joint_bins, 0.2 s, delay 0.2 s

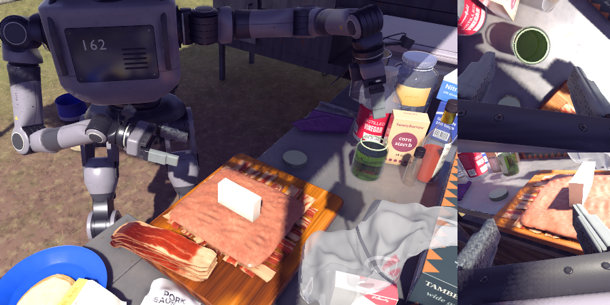R joints 18 9 -56 112 -139 38 -18, 337 151 118, 26 94 -21, 96 -27 0, 94. L joints 89 89 -73 86 -109 100 68, 362 649 229, 7 31 -95, 97 -24 0, 94. Torso joints 340. Camera 1123 178 678, -80 11 -59, 13 99 0

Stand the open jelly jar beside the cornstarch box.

done
